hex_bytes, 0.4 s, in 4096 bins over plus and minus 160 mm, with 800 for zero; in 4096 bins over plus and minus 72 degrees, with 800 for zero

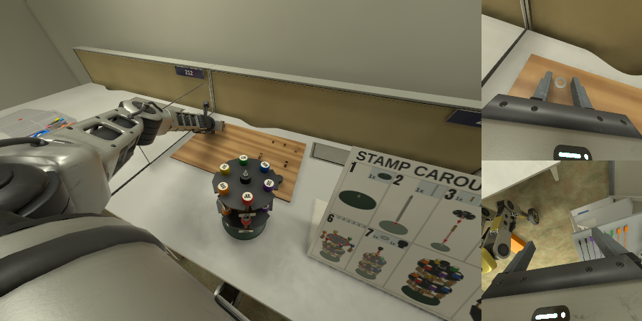R 496 199 -365, 0 100 0, 85 0 -52, 110. L -112 458 731, 27 54 80, 95 0 -32, 37. Base. Head 31 45. Camera 481, 0 70 71, 100 0 0

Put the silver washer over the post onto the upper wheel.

8008008008008008000008097F4803800800800A8E800800800800800
